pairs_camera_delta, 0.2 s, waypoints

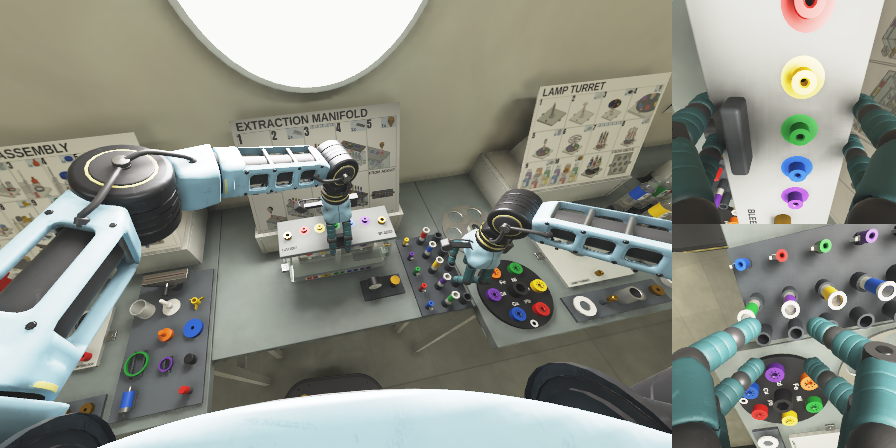R 308 109 622, 0 57 82, 1 -82 57, 33, tips 19 -25 132, 19 25 131, -19 24 131, -19 -25 131. L -1 14 657, 0 57 82, -20 -81 56, 97, tips 19 56 132, 19 -57 132, -19 -57 132, -19 57 133. Base. Head -5 55. Camera 719, 0 -57 -82

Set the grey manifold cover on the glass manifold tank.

R: position x=+0 y=+0 z=-1 rotation rx=+0.0 ry=+0.3 rz=+0.0 grip=+1 thumb thumb_x=+0 thumb_y=-1 thumb_z=-1 index index_x=+0 index_y=+0 index_z=+0 middle middle_x=+0 middle_y=+0 middle_z=+0 ring ring_x=+0 ring_y=+1 ring_z=+0 | L: position x=+1 y=+8 z=+10 grip=-15 thumb thumb_x=+0 thumb_y=-46 thumb_z=-3 index index_x=+0 index_y=+69 index_z=-14 middle middle_x=+0 middle_y=+69 middle_z=-14 ring ring_x=+0 ring_y=-69 ring_z=-14 | base forward=+0 left=+0 turn_left=+0.0 | head pan=-0.2 tilt=-0.1
